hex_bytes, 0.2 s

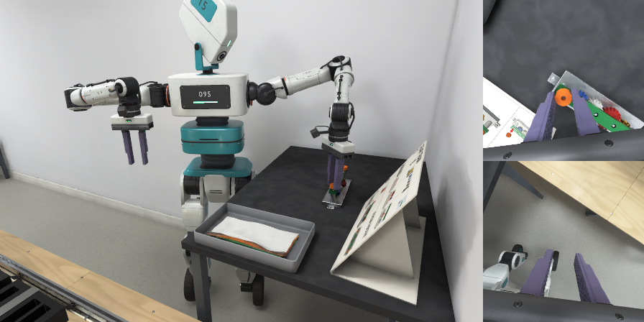R -381 356 983, -1 100 0, -100 -1 8, 40. L 321 455 957, 0 100 0, -26 0 97, 29. Base. Camera 538, -1 35 94, 100 3 0

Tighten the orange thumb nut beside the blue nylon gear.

800800800800800800B0F800800800801800D36FF5800800800
